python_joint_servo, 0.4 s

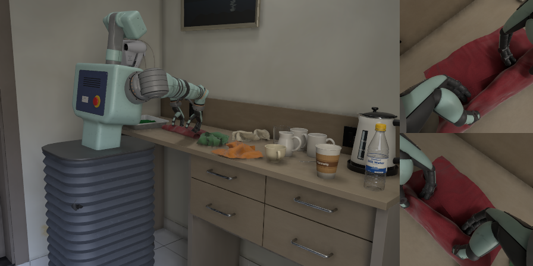R joints 96 -6 -65 8 114 -92 68, 568 94 875, -59 23 -77, 79 -4 -62, 33, tips 13 16 104, 17 62 106, 3 62 105. L joints 78 48 -69 62 122 -93 60, 575 217 869, -61 -18 -77, -79 4 61, 30, tips 13 -18 105, 18 -61 105, 4 -60 105. Torso joints 226. Base. Camera -797 -1386 1259, 68 70 -20, 72 -70 2
right.servo_j([1.675, -0.111, -1.127, 0.136, 1.986, -1.610, 1.188])
right.gripper.move(0.033)
right.move_thumb(0.013, 0.016, 0.104)
right.move_index(0.017, 0.062, 0.106)
right.move_middle(0.003, 0.062, 0.105)
left.servo_j([1.361, 0.843, -1.210, 1.078, 2.128, -1.625, 1.042])
left.gripper.move(0.030)
left.move_thumb(0.013, -0.018, 0.105)
left.move_index(0.018, -0.061, 0.105)
left.move_middle(0.004, -0.060, 0.105)
torso.move(0.226)
base.move(0.000, 0.000, 0.000)

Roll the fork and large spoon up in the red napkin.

right.servo_j([1.641, -0.054, -1.091, 0.270, 1.906, -1.601, 1.253])
right.move_index(0.018, 0.063, 0.105)
right.move_middle(0.004, 0.063, 0.105)
left.servo_j([1.361, 0.842, -1.208, 1.080, 2.112, -1.610, 1.037])
left.move_thumb(0.013, -0.018, 0.104)
left.move_middle(0.003, -0.061, 0.106)
